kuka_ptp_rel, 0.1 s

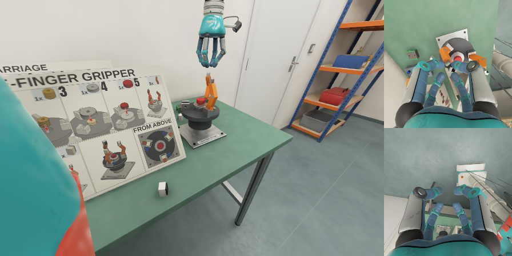R joints 88 82 -72 115 -74 91 101, 398 -325 322, 0 -1 -100, -67 75 0, 33, tips 0 -23 123, 23 0 123, 0 23 123, -23 0 123. L joints 83 62 -75 72 -81 91 -48, 545 369 261, -3 -1 -100, 25 -97 0, 23, tips 0 18 123, 18 0 123, 0 -18 123, -18 0 123. Torso joints 574. Base. Head 44 33. Camera 140 62 319, 60 58 -55, 70 -72 0

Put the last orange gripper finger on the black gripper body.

R: PTP_REL {A1 -0.04, A2 -0.01, A3 -0.02, A4 0.02, A5 -0.04, A6 -0.05, A7 0.01}
R: GRIP(32.7)
L: PTP_REL {A1 1.14, A2 0.22, A3 -1.17, A4 -0.10, A5 0.90, A6 -0.06, A7 -0.14}
L: GRIP(22.8)
